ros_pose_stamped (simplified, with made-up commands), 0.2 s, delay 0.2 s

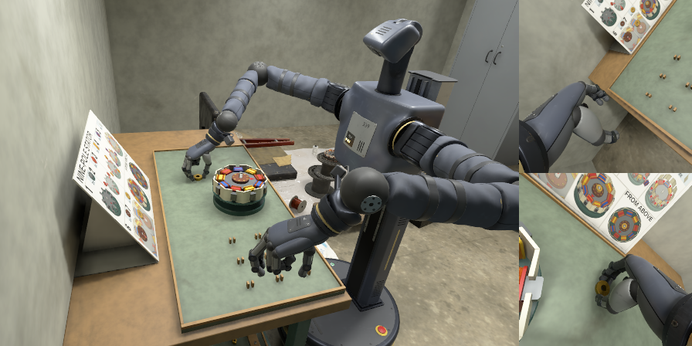R 598 -214 28, 0 0 -100, 100 0 0, 25, tips 15 26 124, 24 66 125, 6 66 125, -10 40 64, -21 39 58. L 561 410 175, 0 0 -100, -92 39 0, 62, tips 15 -8 124, 24 -85 125, 6 -85 125, -10 -40 66, -21 -39 60. Base. Camera 795 808 628, -34 -81 -48, -93 34 9
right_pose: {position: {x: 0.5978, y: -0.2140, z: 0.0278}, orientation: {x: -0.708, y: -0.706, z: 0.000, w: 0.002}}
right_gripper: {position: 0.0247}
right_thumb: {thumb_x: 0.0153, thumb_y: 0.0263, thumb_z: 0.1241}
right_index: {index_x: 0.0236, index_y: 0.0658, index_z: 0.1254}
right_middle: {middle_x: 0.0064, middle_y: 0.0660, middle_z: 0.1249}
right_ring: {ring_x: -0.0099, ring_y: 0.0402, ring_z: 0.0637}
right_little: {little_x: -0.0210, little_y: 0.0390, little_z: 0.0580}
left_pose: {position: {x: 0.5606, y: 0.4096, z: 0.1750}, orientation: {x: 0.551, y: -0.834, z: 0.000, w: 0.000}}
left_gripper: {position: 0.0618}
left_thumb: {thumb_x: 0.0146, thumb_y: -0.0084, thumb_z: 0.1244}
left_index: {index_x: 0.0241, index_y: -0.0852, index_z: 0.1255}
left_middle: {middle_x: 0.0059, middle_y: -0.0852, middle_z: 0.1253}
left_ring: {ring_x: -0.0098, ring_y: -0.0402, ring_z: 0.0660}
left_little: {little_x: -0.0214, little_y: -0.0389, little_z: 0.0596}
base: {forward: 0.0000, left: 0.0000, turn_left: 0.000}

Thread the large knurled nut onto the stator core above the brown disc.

right_pose: {position: {x: 0.5890, y: -0.2007, z: 0.0685}, orientation: {x: -0.682, y: -0.731, z: 0.000, w: 0.003}}
right_gripper: {position: 0.0095}
right_thumb: {thumb_x: 0.0163, thumb_y: 0.0408, thumb_z: 0.1206}
right_index: {index_x: 0.0225, index_y: 0.0576, index_z: 0.1235}
right_middle: {middle_x: 0.0064, middle_y: 0.0590, middle_z: 0.1229}
right_ring: {ring_x: -0.0098, ring_y: 0.0401, ring_z: 0.0590}
right_little: {little_x: -0.0204, little_y: 0.0390, little_z: 0.0549}
left_pose: {position: {x: 0.5606, y: 0.4096, z: 0.1751}, orientation: {x: 0.551, y: -0.834, z: 0.000, w: 0.000}}
left_gripper: {position: 0.0620}
left_thumb: {thumb_x: 0.0147, thumb_y: -0.0080, thumb_z: 0.1244}
left_index: {index_x: 0.0241, index_y: -0.0854, index_z: 0.1255}
left_middle: {middle_x: 0.0058, middle_y: -0.0853, middle_z: 0.1254}
left_ring: {ring_x: -0.0099, ring_y: -0.0401, ring_z: 0.0659}
left_little: {little_x: -0.0211, little_y: -0.0390, little_z: 0.0591}
